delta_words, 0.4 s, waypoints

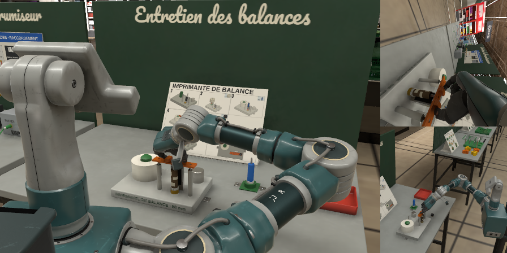R -51 425 926, 23 76 61, -93 -1 36, 30, tips 14 15 124, 15 76 125, 6 45 63, -10 42 56, -22 41 51. Base. Camera 572, 0 33 94, 100 0 0

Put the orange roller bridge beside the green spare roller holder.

R right 51 up 10 away 1 close 15t502523496i502478495m500500500r499502499l500500500 B500500500
